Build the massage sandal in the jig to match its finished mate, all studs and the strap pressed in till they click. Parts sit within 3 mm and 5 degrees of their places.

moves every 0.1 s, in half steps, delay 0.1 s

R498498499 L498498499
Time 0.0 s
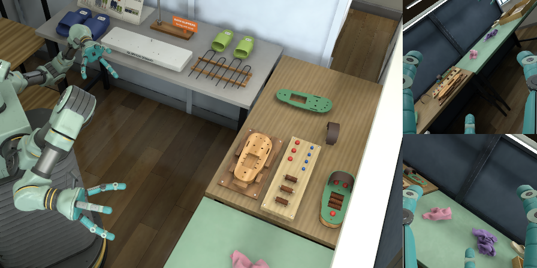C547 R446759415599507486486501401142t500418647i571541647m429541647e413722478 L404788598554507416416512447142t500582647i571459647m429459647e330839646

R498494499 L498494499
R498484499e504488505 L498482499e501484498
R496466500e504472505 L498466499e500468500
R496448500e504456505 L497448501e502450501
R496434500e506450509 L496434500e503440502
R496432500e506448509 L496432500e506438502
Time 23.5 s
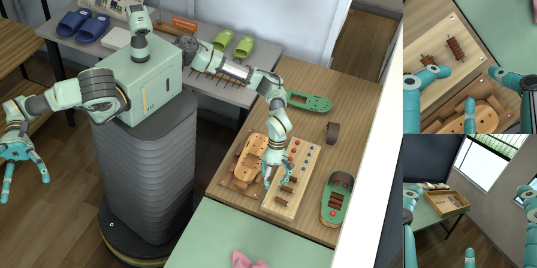C547 R386729415519507402402501481142t500418647i571541647m429541647e435691467 L578834493494594465448467421063t500539647i534480646m465480647e571792584

L546518439497514527500
L527514465496510517500
hold
hold
hold
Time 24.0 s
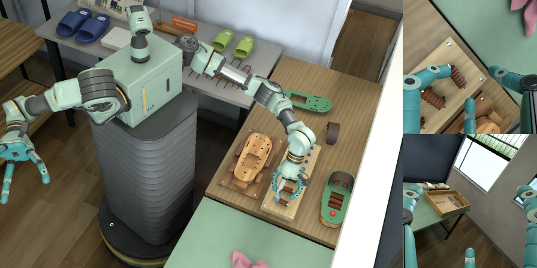C547 R386729414520507402402501480142t500418647i571541647m429541647e434691467 L582836486483592464447461425063t500539647i534480646m465480647e569790574

L500498504500500500500
hold
hold
hold
L497510501
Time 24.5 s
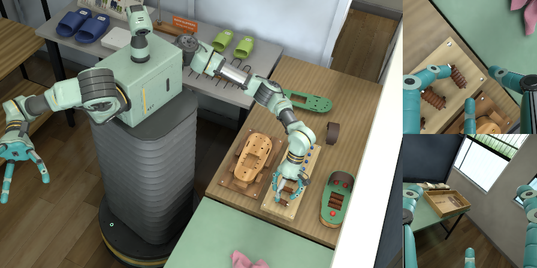C547 R386729414519507402402501481142t500418647i571541647m429541647e434691467 L582836486483592465447461425063t500539647i534480646m465480647e569790574

L497522498
L496532495
L498534496
L498530499
L497526501
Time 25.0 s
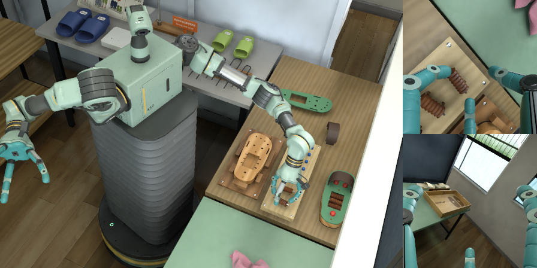C547 R386729414519507402402501481142t500418647i571541647m429541647e434691467 L582843485483592465447461425063t500539647i534480646m465480647e567793572

L498518503
hold
hold
hold
Lt500495500i497502500m504502500
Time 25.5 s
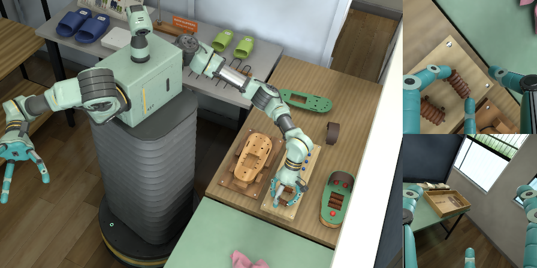C547 R386729415520507402402501480142t500418647i571541647m429541647e434691467 L582845485483592465447461425063t500539647i534480646m465480647e567794572

Li496503500m505503500
Lt500495500
Lt500499500i499500500m501501500
Lt500493498i492504498m508505497
Lt500487496i484509495m516509494
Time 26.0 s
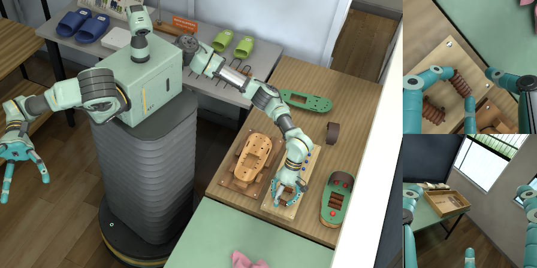C547 R386729415520507402402501480142t500418647i571541647m429541647e434691467 L582845485483592465447461425053t500533647i531482646m470483647e567794572

Lt500484495i480511493m520511492
Lt500505502i499499501m500498501
Lt500511503m499495502
Li500495501m499494502
Li498496500m501495501
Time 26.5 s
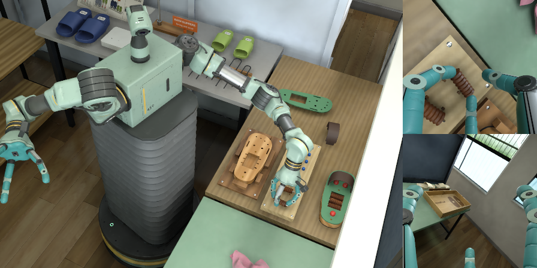C547 R386729415520507402402501480142t500418647i571541647m429541647e434691467 L582844485483592465447461425052t500533646i530484647m470484647e567794572

L499498502i498497500
Li497498500m502497500
hold
hold
L498490503m503500499
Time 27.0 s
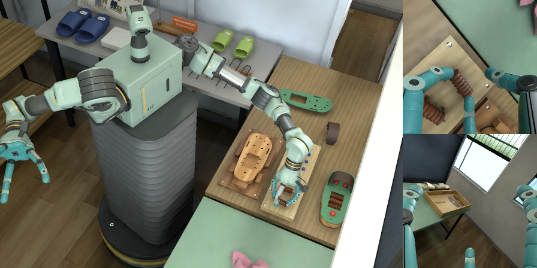C547 R386729415519507402402501480142t500418647i571541647m429541647e434691467 L582844485483592465447461425054t500533646i530481647m470481647e567794572

L497478505i497501499m503501499
L488466518502496494500i497502499m504502499e507498519
L472456539501492487500i496502499
L455456562501488479500i496502499m504502499
L443458580501486477500m504502499
